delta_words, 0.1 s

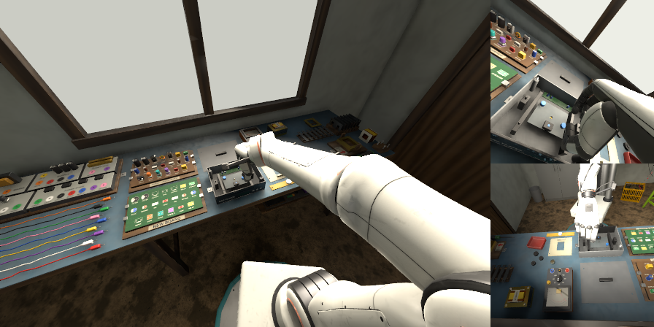R -8 541 480, -2 100 7, -28 -7 96, 13, tips 24 42 155, 25 91 157, 9 61 105, -14 57 94, -30 55 84. Base. Head 4 45. Camera 606, 0 71 70, 100 0 0

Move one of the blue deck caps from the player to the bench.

R down 17 near 1 tipaway 0 close 6t500502500i500497500m500500501r500501500l500500501 B500500500 E500500
